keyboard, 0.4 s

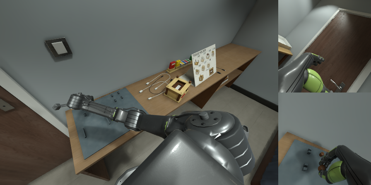R -347 557 402, -2 100 3, -31 -4 95, 9, tips 14 33 125, 25 57 126, 7 57 125, -10 43 56, -22 42 51. L -484 246 -181, -24 0 97, 92 33 23, 96, tips 15 12 123, 21 -106 124, 4 -106 125, -13 -107 122, -28 -104 102. Base. Head -40 45. Camera 632, 0 71 70, 100 0 0

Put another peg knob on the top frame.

R> d82 r24 w26 i8 q2 j6 x9 thumb 1 4 -2 index -1 -2 -1 middle -1 -1 -1 L> d1
